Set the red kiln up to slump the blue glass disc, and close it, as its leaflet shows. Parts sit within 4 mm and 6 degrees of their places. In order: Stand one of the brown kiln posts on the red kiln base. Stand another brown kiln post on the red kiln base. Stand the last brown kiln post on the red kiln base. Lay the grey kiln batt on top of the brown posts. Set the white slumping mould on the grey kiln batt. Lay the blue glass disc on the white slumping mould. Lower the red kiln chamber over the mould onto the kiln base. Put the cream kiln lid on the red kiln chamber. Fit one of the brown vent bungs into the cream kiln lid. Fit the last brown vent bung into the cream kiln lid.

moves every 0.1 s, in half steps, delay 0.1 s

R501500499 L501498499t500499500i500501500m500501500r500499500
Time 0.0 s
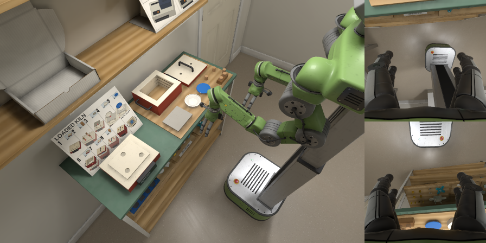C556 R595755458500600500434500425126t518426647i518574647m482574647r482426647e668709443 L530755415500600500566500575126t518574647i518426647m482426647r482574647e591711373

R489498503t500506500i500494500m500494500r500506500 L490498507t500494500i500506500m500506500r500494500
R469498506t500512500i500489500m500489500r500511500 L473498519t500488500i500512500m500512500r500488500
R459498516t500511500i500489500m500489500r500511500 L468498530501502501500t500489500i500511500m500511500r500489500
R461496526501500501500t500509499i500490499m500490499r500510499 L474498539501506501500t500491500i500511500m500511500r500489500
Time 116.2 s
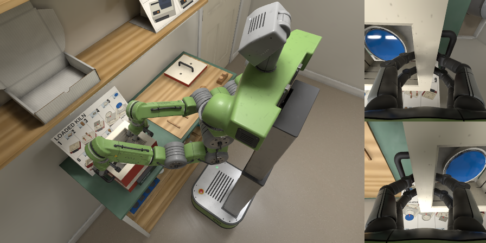C556 R430739391479597515442500419029t518478646i518522646m482522646r482478646e516694407 L399739347479597515442500419028t519522646i518478646m482478646r482522646e483710346

R508522500 L508522500
R508514500 L508514500
R508510500 L508508500
R508502500 L508500500
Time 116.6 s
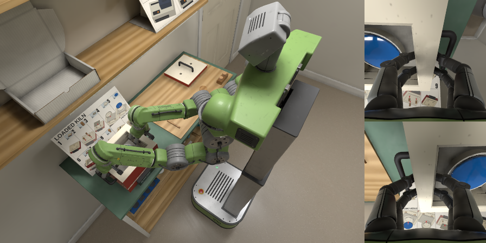C556 R430745391479597515442500419029t518478646i518522646m482522646r482478646e516697408 L399745347479597515442500419028t519522646i518478646m482478646r482522646e484714346

hold
hold
R506498500t500513495i500480493m500480493r500520493 L506498503t500487495i500520493m500519493r500481493
Rt500499500i500499500m500499500r500501500 Lt500499500i500501500m500501500r500499500
Ri500501500m500501500r500499500 Lt500501500i500499500m500499500r500501500
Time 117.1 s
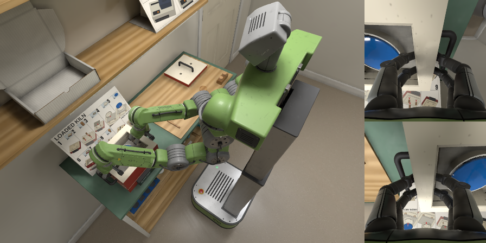C556 R431745391479597515442500419030t518477646i518523646m482523646r482477646e516697408 L399745347478596515442500419030t519524646i518478646m482478646r482524646e484714346

Rt500499500i500501500m500501500r500499500 Lt500501500i500498500m500498500r500501500
Rt500499500i500502500m500501500r500499500 Lt500501500i500498500m500498500
Rt500498500i500502500m500502500r500499500 Lt500501500i500498500m500498500r500501500
Rt500492500i500508500m500509500r500492500 Lt500507500i500492500m500492500r500507500
Rt500493500m500508500 Lt500509500r500508500
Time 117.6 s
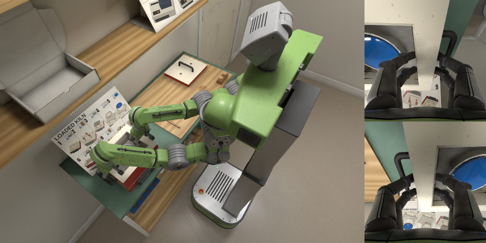C556 R431745390479597515442500419037t518474646i518526647m482526647r482474647e516697408 L399745347478596515442500419036t519527647i518474646m482474646r482527647e484714346

R504500501 Lt500506500i500494500r500506500
Rm500502500 Lt500501500r500502500
R504488501 L503488500m500499500
R504466501 L503468500
